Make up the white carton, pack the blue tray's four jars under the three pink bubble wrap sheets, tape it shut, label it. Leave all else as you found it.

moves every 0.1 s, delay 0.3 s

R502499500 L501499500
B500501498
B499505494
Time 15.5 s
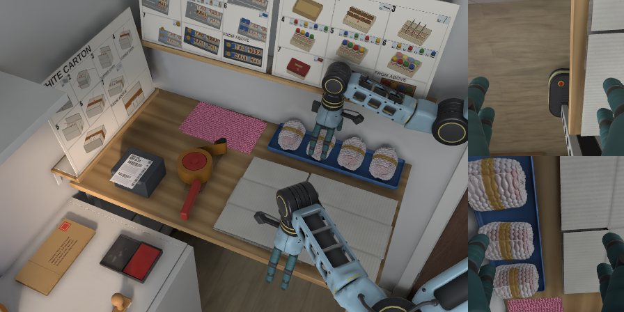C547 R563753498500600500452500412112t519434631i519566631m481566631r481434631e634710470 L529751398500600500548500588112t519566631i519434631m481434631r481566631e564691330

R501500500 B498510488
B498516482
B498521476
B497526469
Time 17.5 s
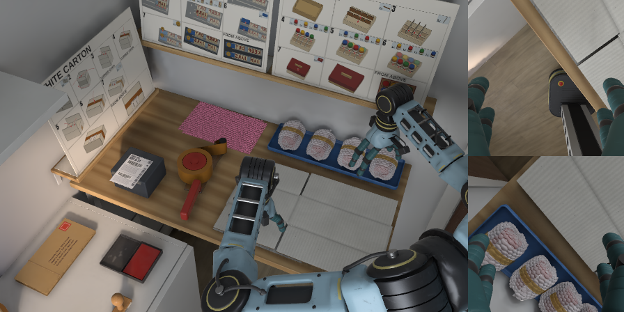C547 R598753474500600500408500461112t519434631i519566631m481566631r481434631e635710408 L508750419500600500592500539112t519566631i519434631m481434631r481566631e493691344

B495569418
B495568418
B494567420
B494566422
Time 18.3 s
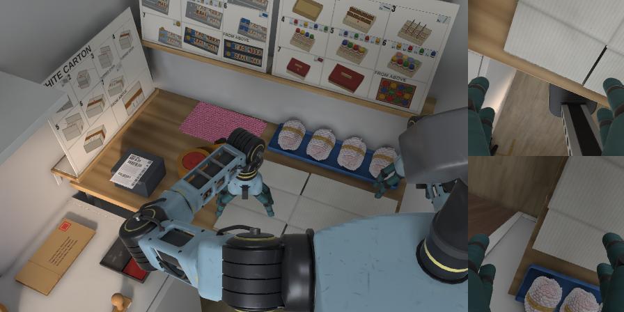C547 R608753449500600500400500505112t519434631i519566631m481566631r481434631e616710376 L504751437500600500600500495112t519566631i519434631m481434631r481566631e459691373

B495552438
L502499498 B495548442
B495544447
B495541452
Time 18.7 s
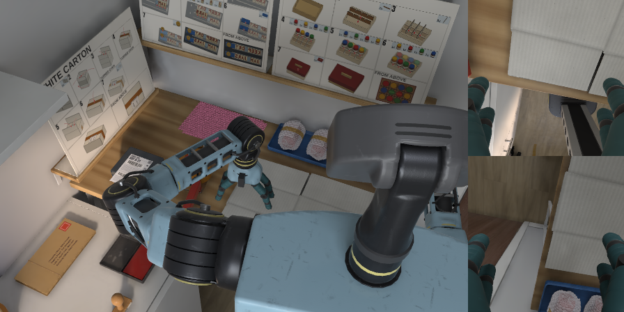C547 R609753437500600500403500524112t519434631i519566631m481566631r481434631e602710363 L504751446500600500597500476112t519566631i519434631m481434631r481566631e448691393

B496536457
B496531463
B497526469
B497522475
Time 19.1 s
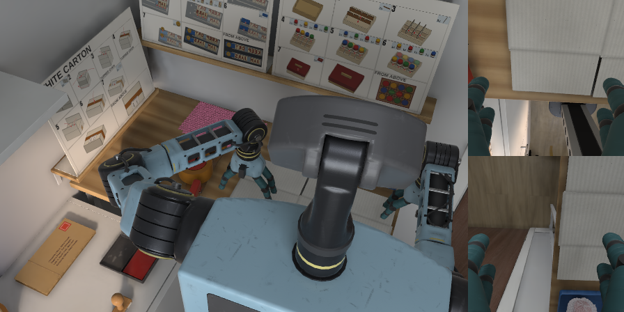C547 R608753427500600500408500540112t519434631i519566631m481566631r481434631e587710354 L506751452500600500592500460112t519566631i519434631m481434631r481566631e441691412

B498516480
B498511487
B499506493
hold
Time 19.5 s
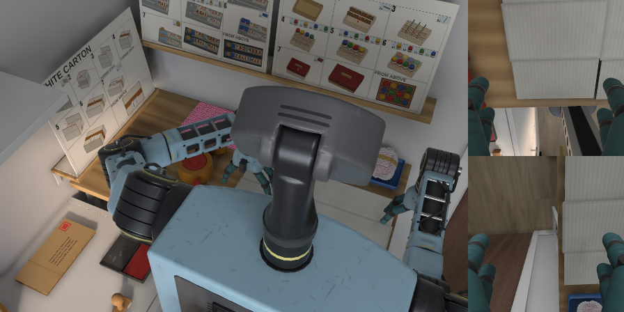C547 R607753422500600500412500547112t519434631i519566631m481566631r481434631e580710351 L507751456500600500588500453112t519566631i519434631m481434631r481566631e440691420

hold
hold
hold
L501499497499499498500
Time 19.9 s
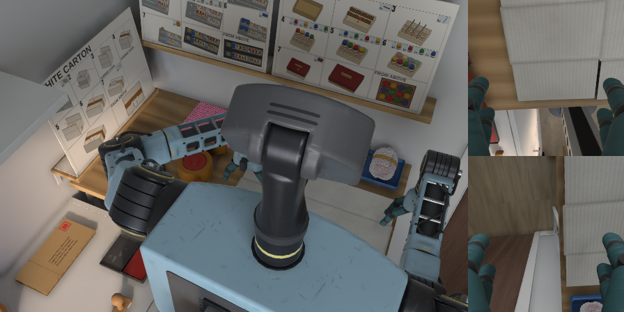C547 R607753421500600500412500548112t519434631i519566631m481566631r481434631e579710351 L508751456500600500588500452112t519566631i519434631m481434631r481566631e439691422

L504500493497497496500
L509500489494495494500e500499500
L513499485491492491500e499498501
L517497482487490488500e498497501
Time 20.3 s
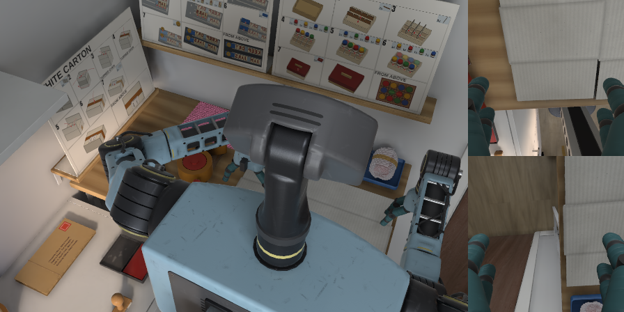C547 R607753421500600500412500548112t519434631i519566631m481566631r481434631e579710351 L508751456501600499588499452112t519566631i519434631m481434631r481566631e439691422

L521494479484487485500e496498500
L525490476481483483500e495497500
L528485475477479481500e494497499
L531479476474476480500e493496499
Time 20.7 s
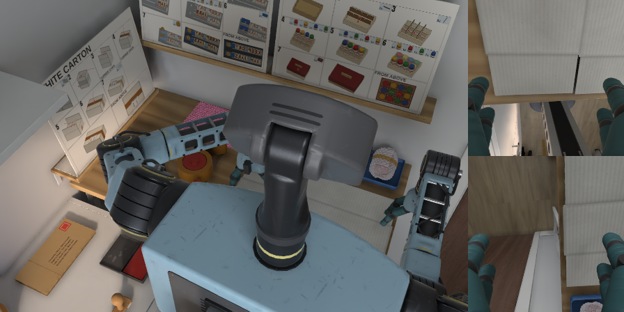C547 R607753421500600500412500548112t519434631i519566631m481566631r481434631e579710351 L513750451513598488591484462112t519566631i519434631m481434631r481566631e438691421

L534471479470472478500e493496499
L536463484466468478500e492495499
L536454493461464478500e491495498
L533447504456461478500e491495498
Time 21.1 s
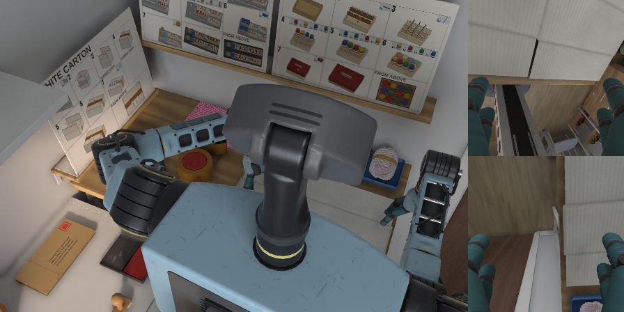C547 R607753421500600500412500548112t519434631i519566631m481566631r481434631e579710351 L523745442539587470590457493112t519566631i519434631m481434631r481566631e436689421

L529442516452458478500e490495497
L523440529447456479500e489494497
L515442542442455481500e489494497
L505449551436455483500e489494497
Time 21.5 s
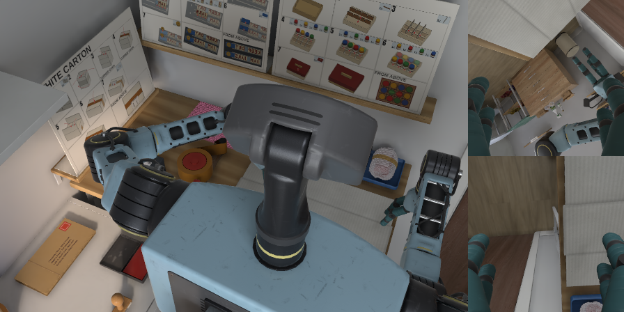C547 R607753421500600500412500548112t519434631i519566631m481566631r481434631e579710351 L536729440573555461568447552112t519566631i519434631m481434631r481566631e433687421

L495461557431457485500e488494496
L485476558425459486500e488494495
L477493556420461486500e488495494
L470511551416463485500e488494494
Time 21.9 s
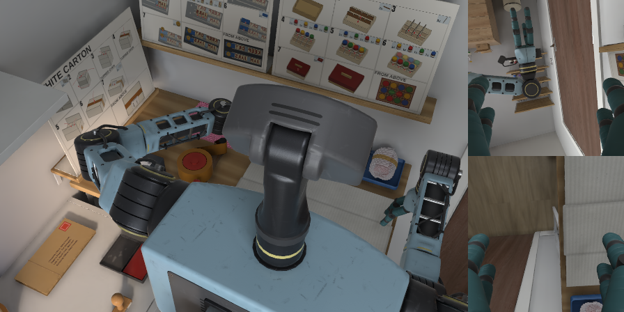C547 R607753421500600500412500548112t519434631i519566631m481566631r481434631e579710351 L541707458598512488512504599112t519566631i519434631m481434631r481566631e427684419

L465528544414465485500e488493494
L460542536412466484500e488493494
L456554526412465484500e488493494
L454563516412463484500e488493493
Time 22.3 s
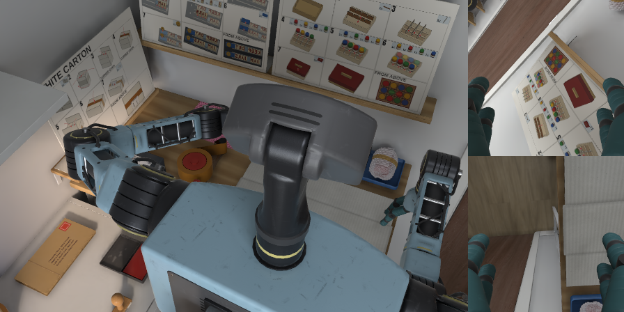C547 R607753421500600500412500548112t519434631i519566631m481566631r481434631e579710351 L534706476597502523484578560112t519566631i519434631m481434631r481566631e424682418

L454568504413462487500e490493494
L459564491417463494500e493494496
L472548482430473504500e498498499
L488522477449488513500e503501502
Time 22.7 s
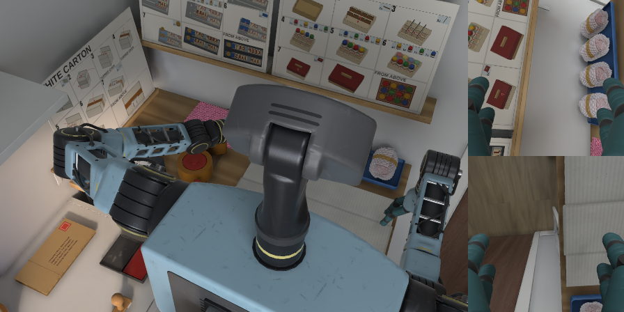C547 R607753421500600500412500548112t519434631i519566631m481566631r481434631e579710351 L518726486584525549499590456112t519566631i519434631m481434631r481566631e419678416

L498500478468503518500e507504505
L500483481481512521500e509505506
L497475485489516521500e510505507
L491470486492518520500e511507506
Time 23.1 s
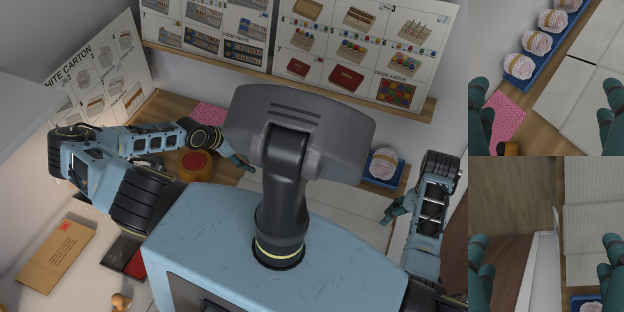C547 R607753421500600500412500548112t519434631i519566631m481566631r481434631e579710351 L509742480568564536517534407112t519566631i519434631m481434631r481566631e417677414

L487469487494518518500e511507506
L483469486494517517500e510507505
L481470487494516515500e510507505
L480472487494514513500e510507505
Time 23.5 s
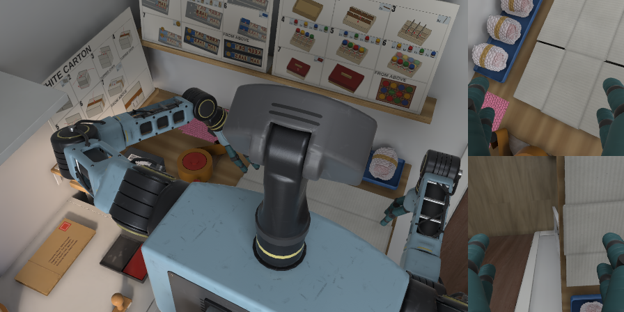C547 R607753421500600500412500548112t519434631i519566631m481566631r481434631e579710351 L507734475555583514494520402112t519566631i519434631m481434631r481566631e420678416

L480474488494513512500e509506504
L480476488495511510500e508505504
L482479489496509509500e507504503
L484483491496508507500e506504503
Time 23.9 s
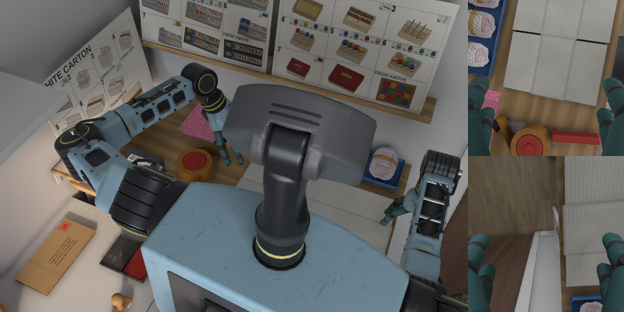C547 R607753421500600500412500548112t519434631i519566631m481566631r481434631e579710351 L499724469539592497472509405112t519566631i519434631m481434631r481566631e422680418

L487486493497506506500e506503503
L491490495498505504500e505502503
L495494496e504502502
hold
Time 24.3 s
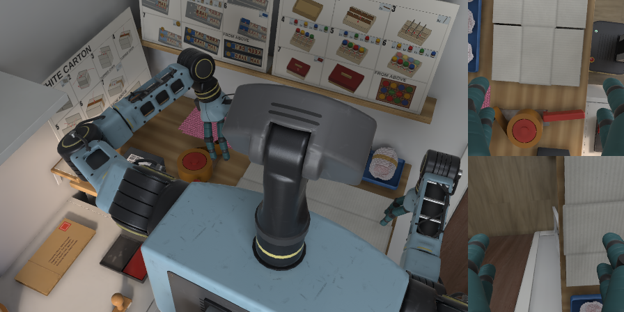C547 R607753421500600500412500548112t519434631i519566631m481566631r481434631e579710351 L493718466531594490463502407112t519566631i519434631m481434631r481566631e423681418

hold
L500499498
hold
hold
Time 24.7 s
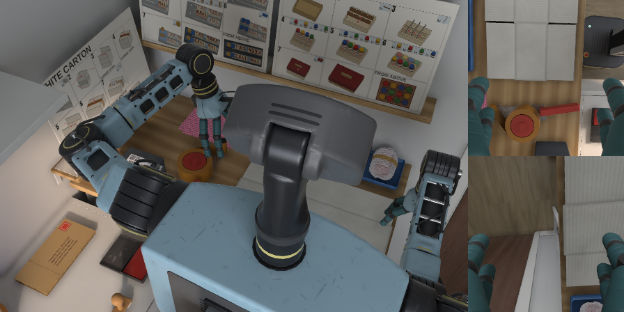C547 R607753421500600500412500548112t519434631i519566631m481566631r481434631e579710351 L491716466529595488460500408112t519566631i519434631m481434631r481566631e424681418

hold
hold
L501498497
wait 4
R501499499501501500500
R502495501502505501500e505498500
R503490505505512502500e511497499
R505482509507519505500e518496498
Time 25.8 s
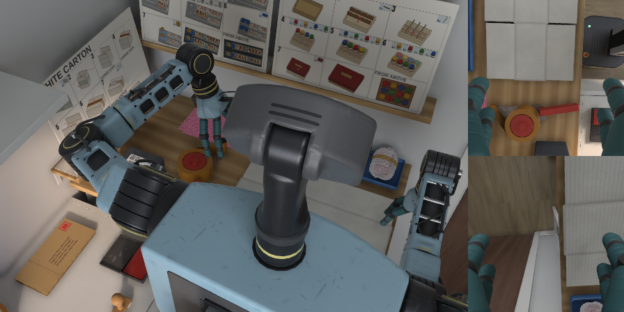C547 R607753421500600500412500548112t519434631i519566631m481566631r481434631e579710351 L492716465529595488460500408112t519566631i519434631m481434631r481566631e424681418

R505475511509527508500e525495497
R505469512510533511500e531493495
R502464511510537515500e536491492
R498460508508540519500e539488490
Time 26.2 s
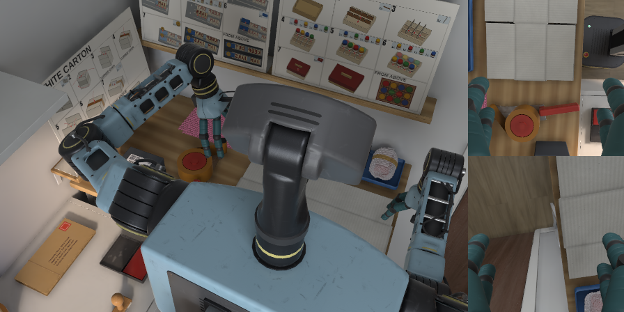C547 R608750423498600504419496558112t519434631i519566631m481566631r481434631e582710350 L492716465529595488460500408112t519566631i519434631m481434631r481566631e424681418

R493458503504542522500e540485488
R489458497500541525500e540483486
R486460491495539527500e539482485
R484463485491536527500e536481485
